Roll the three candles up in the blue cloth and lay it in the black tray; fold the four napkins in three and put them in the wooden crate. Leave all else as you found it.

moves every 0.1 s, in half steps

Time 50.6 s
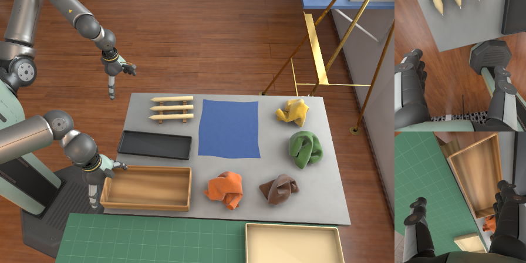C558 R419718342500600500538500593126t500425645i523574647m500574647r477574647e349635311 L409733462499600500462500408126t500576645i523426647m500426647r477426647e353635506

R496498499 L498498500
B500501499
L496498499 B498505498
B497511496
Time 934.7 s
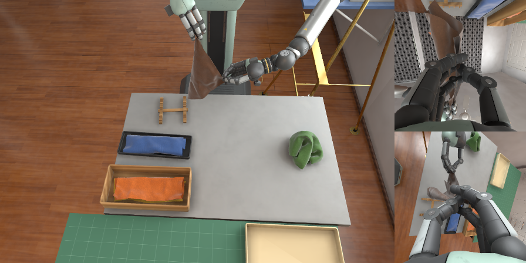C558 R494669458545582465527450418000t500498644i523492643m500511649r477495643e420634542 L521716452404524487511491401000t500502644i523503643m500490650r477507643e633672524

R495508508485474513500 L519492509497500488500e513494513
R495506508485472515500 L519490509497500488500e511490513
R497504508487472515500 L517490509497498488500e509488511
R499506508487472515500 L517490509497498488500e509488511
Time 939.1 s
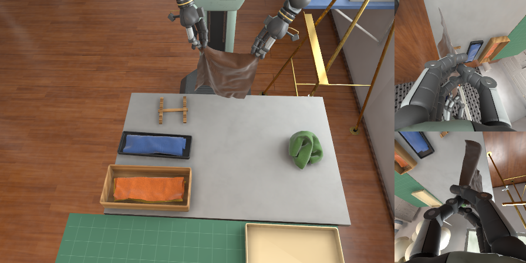C558 R495689469527590466540522589000t500498643i523492643m500511650r477495643e424623552 L551697466447581474498468405000t500502644i523503643m500490650r477507643e638643545

R505512508491472515500 L509488509497500488500
R505512508493470515500 L507486510497500488500
R505510508493472513500 L507486512497498490500
R505508508493476511500 L507486510497498490500
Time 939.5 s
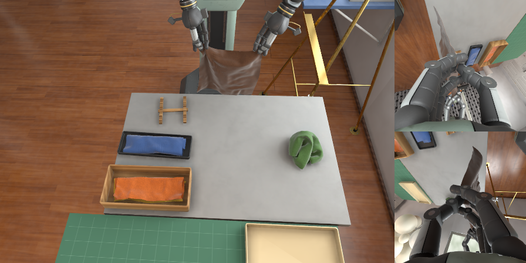C558 R497692470525591466520530593000t500498643i523492643m500511650r477495643e427621552 L553695467453584473495467406000t500502644i523503643m500490650r477507643e636640546

R502508506495482508500 L505490508499500492500
R500506504496486506500 L502492506500500494500m500518492
R500502504
hold
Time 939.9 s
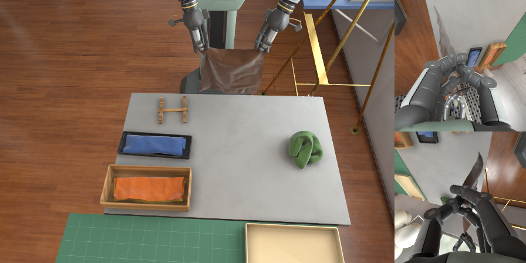C558 R497694471524591466506534594000t500498643i523492643m500511650r477495643e427621552 L554694468458586472494466406000t500502644i523503643m500490650r477507643e635638546

hold
hold
hold
hold
hold
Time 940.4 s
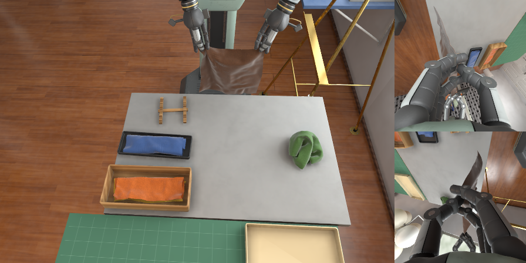C558 R498694471524591466506534594000t500498643i523492643m500511650r477495643e427621552 L554694468458586472494466406000t500502644i523503643m500490650r477507643e635638546

hold
hold
R499500510502500502500 L501500512
R497502520504500502500 L502502522504500500500
R498502532506500504500 L504504532506500500500
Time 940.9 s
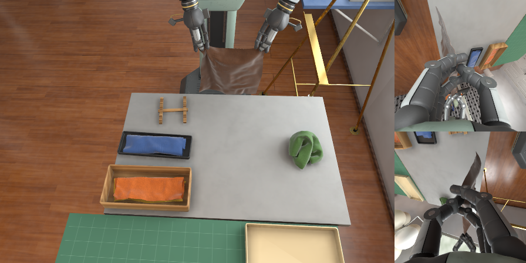C558 R497694472523592467506532594000t500498643i523492643m500511650r477495643e427621552 L554694470458586473494467406000t500502644i523503643m500490650r477507643e636638547

R497504540508502505500 L505508542508500497500
R497510546508502505500e494506494 L507514548510500497500
R499516548510502503500 L505520548510502497500e516520501
R499526542510500501500 L503528544510502497500e518526497
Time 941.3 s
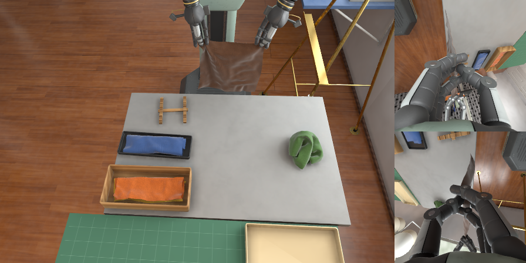C558 R497696482520594473506527596000t500498643i523492643m500511650r477495643e426621553 L556698479459589478493473404000t500502644i523503643m500490650r477507643e639641549

R499536538508500501500 L503536540508500499500
R500542536508500499500 L500540536508500499500
R500542534508500499500 L500542534506500500500
R500544526 L500546526504500498500
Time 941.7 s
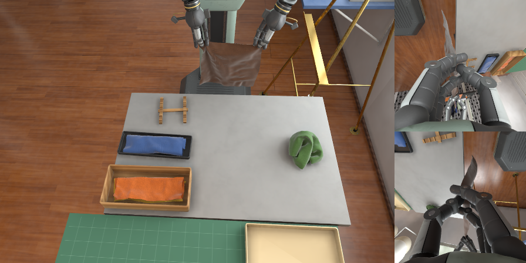C558 R497705489519596479506521598000t500498643i523492643m500511650r477495643e423624551 L557706487459590483494479403000t500502644i523503643m500490650r477507643e643646550

R499548518502500500500 L499548518504500494500
R499552510 L499550508501498490500
R498554500498500500500 L496552500497498490500e487496483
R497550490 L495550490495498492500
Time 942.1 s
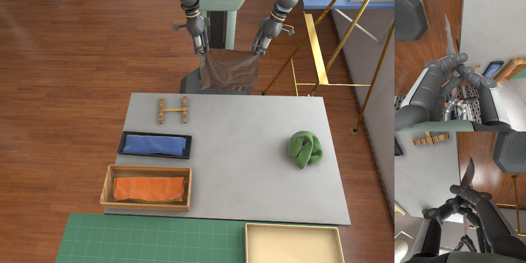C558 R498717491519596479506520598000t500498643i523492643m500511650r477495643e422628547 L557718489465592483493480402000t500502644i523503643m500490650r477507643e642647547

R497546484496500500500e506516476 L497546482496498494500
R498542472494500500500e508516475 L498542472494500496500
R498538464494500500500e510518473 L500538464494500498500
R497536462494500500500e510520473 L497536460494500500500
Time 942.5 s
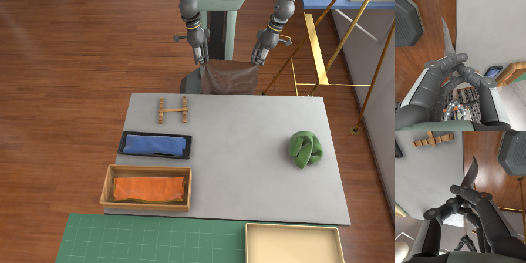C558 R497726485519595476506523597000t500498643i523492643m500511650r477495643e424632541 L556727483467592480493476403000t500502644i523503643m500490650r477507643e640649542

R495534460494500500500e510520473 L497534460494500500500
R495534460494500500500e510522473 L497532460492500499500
R497530458494500498500e510522475 L497530458492500499500
R495526456494500498500 L495526456494500500500
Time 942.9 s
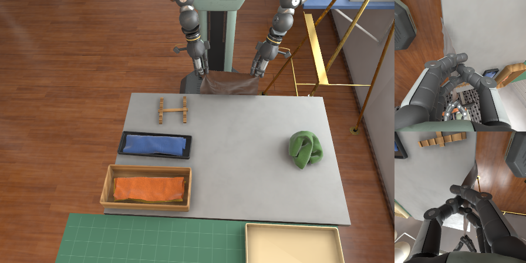C558 R497734476519594472506527596000t500498643i523492643m500511650r477495643e426636536 L556735473467591476493472404000t500502644i523503643m500490650r477507643e637652536

R495524454494500500500 L497524454494500500500e484522469
R497522452494500500500 L497522452e488530467
R497522452494500500500 L497522452496500500500
R497520452494500500500 L497520452494498500500
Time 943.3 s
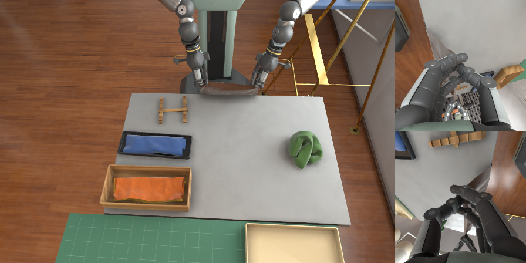C558 R496740465519593469506531595000t500498643i523492643m500511650r477495643e429640531 L555741462467590473493469405000t500502644i523503643m500490650r477507643e633656530

R495520452494500500500e508536473 L497520452494498500500
R495518452494500500500e504542474 L495518452494500500500
R495518450 L495516450494500500500
R496514448494500498500 L495514450494500500500
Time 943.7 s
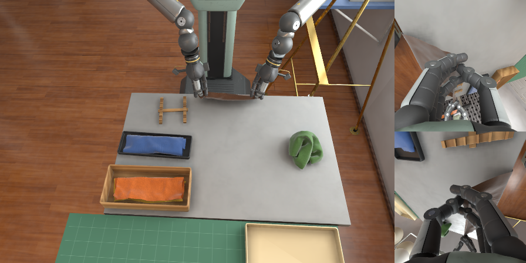C558 R495744455518592466506534594000t500499643i523492643m500512650r477495643e431647526 L554745452467589470494466406000t500502643i523503643m500490650r477507643e629659525

R497512450494500500500 L497512450494500500500
R497512450494500500500 L496510448492500499500
R497510450494500500500 L497508450
R495508452494500500500 L497508454494500500500e468506476
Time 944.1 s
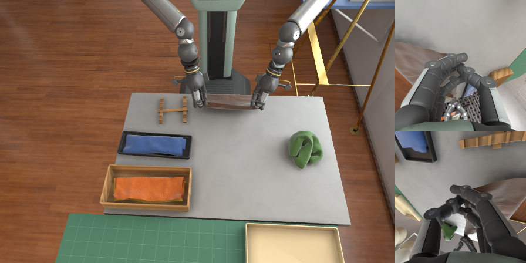C558 R494747442518591462506538592000t500499643i523492643m500512650r477495643e435652522 L553748439467588466494462408000t500502643i523503643m500490650r477507643e624662520

R497508458494500498500 L495506458494500500500
R498506468e507528485 L498504468
R496504478496500500500e503530486 L498502478496500500500
R497500490 L499500490
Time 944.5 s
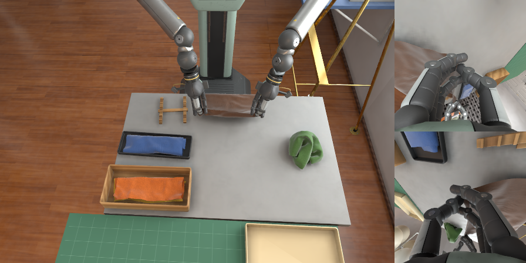C558 R494749434518590459506540591000t500499643i523492643m500512650r477495643e436657519 L553750431466587464494460409000t500502643i523503643m500490650r477507643e619663517

hold
hold
hold
hold
